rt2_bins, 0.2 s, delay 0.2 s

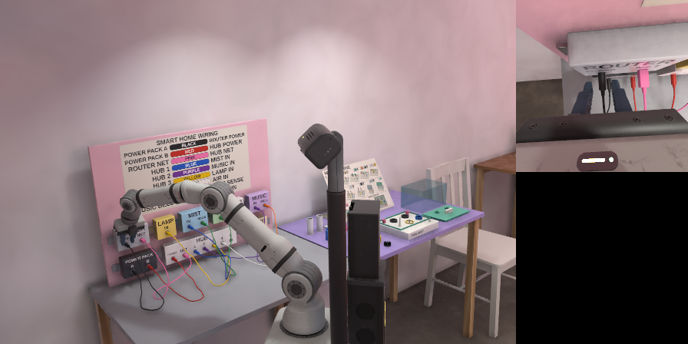R 805 -168 968, 38 -31 -87, -63 -78 0, 29. Base. Camera -231 1455 1691, 27 -93 -25, -96 -26 -6

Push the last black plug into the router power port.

0 106 146 153 128 128 126 115 128 128 128
